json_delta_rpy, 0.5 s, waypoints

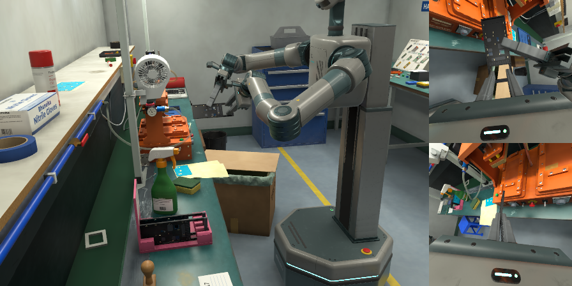R 607 -77 203, 48 57 -67, 1 -77 -64, 5. L 521 -50 190, 32 -72 -61, 1 -64 76, 32. Base. Camera 780 1656 632, -10 -94 -33, -99 12 -3

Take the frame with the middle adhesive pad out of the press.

{"right": {"position": {"x": -0.2, "y": 0.3, "z": 0.3}, "rotation": {"roll": 0.4, "pitch": -0.1, "yaw": 0.1}, "grip": 0.00}, "left": {"position": {"x": -0.4, "y": 0.0, "z": 0.2}, "rotation": {"roll": -0.3, "pitch": 0.1, "yaw": -0.1}, "grip": 0.33}, "base": {"forward": 0.2, "left": 0.0, "turn_left": 0.0}}
